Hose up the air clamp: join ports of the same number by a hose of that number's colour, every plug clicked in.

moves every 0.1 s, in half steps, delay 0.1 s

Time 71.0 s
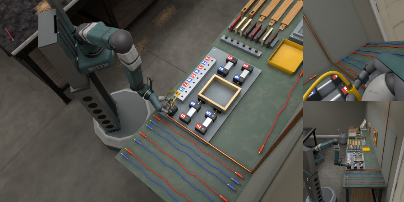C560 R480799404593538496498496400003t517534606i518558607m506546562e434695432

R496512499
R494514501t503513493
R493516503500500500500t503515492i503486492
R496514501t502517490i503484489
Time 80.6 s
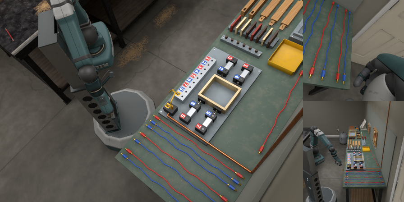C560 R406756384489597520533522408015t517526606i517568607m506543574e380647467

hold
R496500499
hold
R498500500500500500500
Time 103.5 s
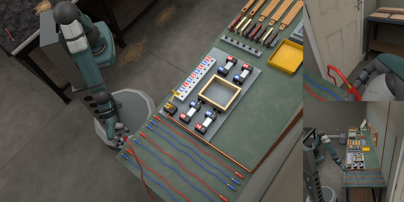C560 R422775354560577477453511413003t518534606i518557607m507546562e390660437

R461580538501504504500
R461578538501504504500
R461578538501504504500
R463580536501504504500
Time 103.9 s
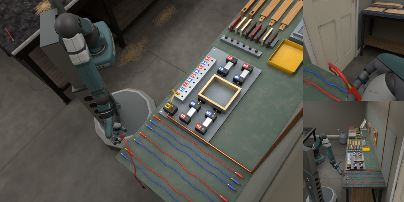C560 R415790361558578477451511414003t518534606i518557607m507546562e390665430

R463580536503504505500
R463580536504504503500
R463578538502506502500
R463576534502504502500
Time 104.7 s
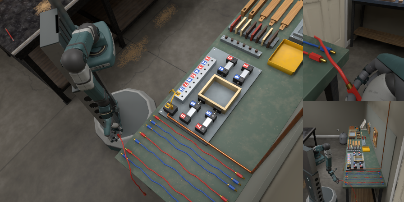C560 R400824376553582476445511417003t518534606i518557607m507546562e387692408

R498540502
R498522500
hold
hold
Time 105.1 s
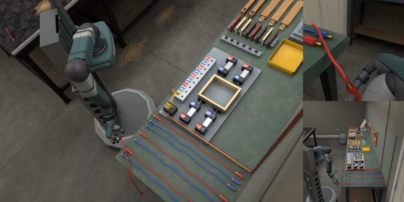C560 R400832376552582476445511417003t518534606i518557607m507546562e387701405

hold
hold
hold
hold
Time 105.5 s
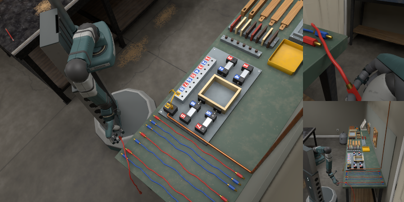C560 R400832376552582476445511417003t518534606i518557607m507546562e387700405

hold
Rt500507497i501494497
Rt500501500i500499500
Rt500498500i500502500
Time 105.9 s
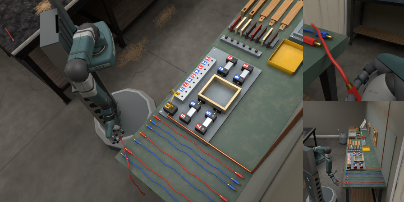C560 R400832376552582476445511417003t518534607i518558607m507546562e387700405

Rt500496501i499504500
Rt500492500i499509499m500499502
Rt499491501i499509500m500499506
Rt499496499i499506500
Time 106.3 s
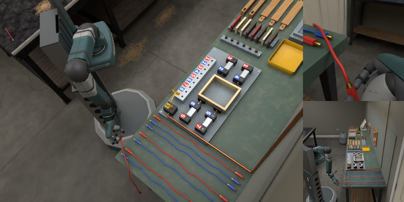C560 R400832376552582476445511417012t518528607i518564607m507545563e387700405

Rt499500499m500500506
R495496505502502500500m500500506
R482486511502504500500m500500505
R476478512504504503500m500499504
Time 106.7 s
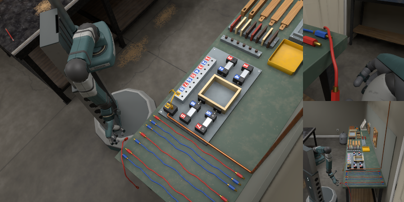C560 R399832377552582476444511418016t517526607i517568607m507544571e386699405

R478480510512496510500
R483484503520490516500m500499502
R488488500522486516500
R490490498524482516500
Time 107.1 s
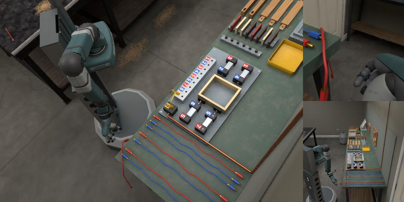C560 R395828379547587484446515417015t517526607i517568607m507543574e383692408

R492490499524482514500
R492490497524482514500
R492492497524480512500
R492492497524480512500
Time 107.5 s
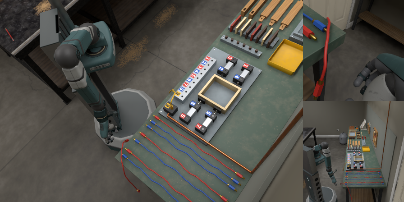C560 R392826379538592506455524414015t517526607i517568607m507543574e382684412

R492492499523482510500
R494494499519484507500
R496496497513488504500
R496498497508492503500
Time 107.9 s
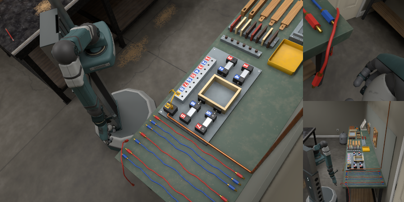C560 R391825380529592526465535413015t517526607i517568607m507543574e381681414

hold
hold
hold
hold
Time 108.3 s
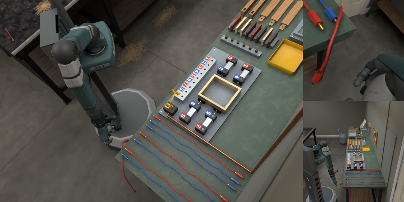C560 R390825379526592530467538413015t517526607i517568607m507543574e381681414

hold
hold
hold
hold
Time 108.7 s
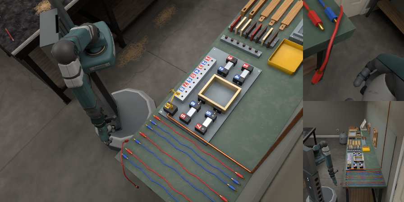C560 R390825379526592530467538413015t517526607i517568607m507543574e381681414

hold
hold
hold
hold
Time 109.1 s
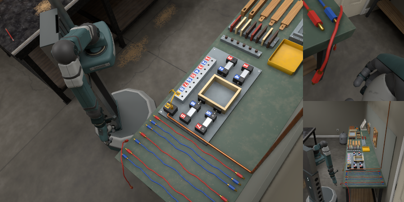C560 R390825379527592530467538413015t517526607i517568607m507543574e381681414

hold
hold
hold
hold
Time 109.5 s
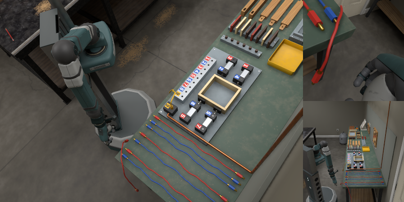C560 R390825379527592530467538413015t517526607i517568607m507543574e381681414

hold
hold
hold
hold
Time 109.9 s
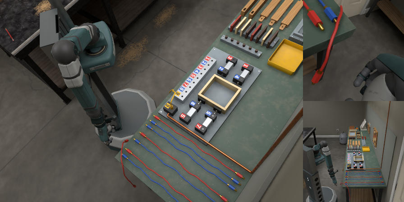C560 R390825379527592530467538413015t517526607i517568607m507543574e381681414

hold
hold
hold
hold
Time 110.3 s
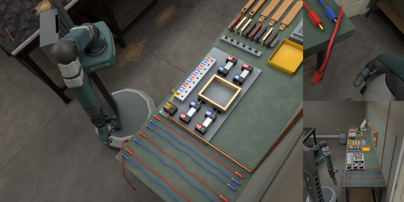C560 R390825379527592530467538413015t517526607i517568607m507543574e381681414

R506502501498508498500
R510506502495516493500
R514512502494524491500
R518514503492530488500
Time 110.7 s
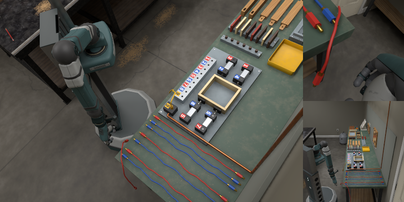C560 R392825379532591525461537415015t517526607i517568607m507543574e382682413

R520516503490532486500
R518516501490532486500
R518516503491532484500
R520516503491532482500
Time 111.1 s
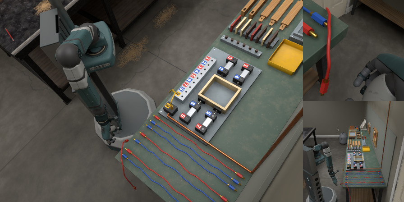C560 R396828379544589512447536423015t517526607i517568607m507543574e384685412

R522516502489532482500
R520516503489530482500
R520516503491528482500
R518514503493524483500
